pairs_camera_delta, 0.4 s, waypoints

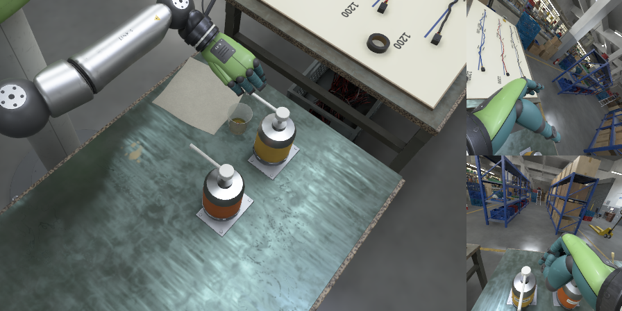R 57 -152 894, 50 39 77, 54 55 -63, 0, tips 21 44 80, 17 48 125, 6 44 75, -10 40 66, -22 39 60. L 84 -497 852, 58 80 -14, -75 45 -49, 96, tips 15 12 123, 21 -106 124, 4 -106 125, -13 -107 122, -28 -104 102. Camera 985, 8 -49 -87

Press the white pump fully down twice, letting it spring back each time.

R: position x=-35 y=-10 z=-19 rotation rx=+0.0 ry=-0.2 rz=+0.1 thumb thumb_x=+0 thumb_y=+0 thumb_z=+0 index index_x=+0 index_y=+0 index_z=+0 middle middle_x=+0 middle_y=+0 middle_z=+0 ring ring_x=+0 ring_y=+0 ring_z=+0 little little_x=+1 little_y=+0 little_z=+0 | L: position x=+0 y=+0 z=+0 rotation rx=+0.0 ry=-0.1 rz=-0.1
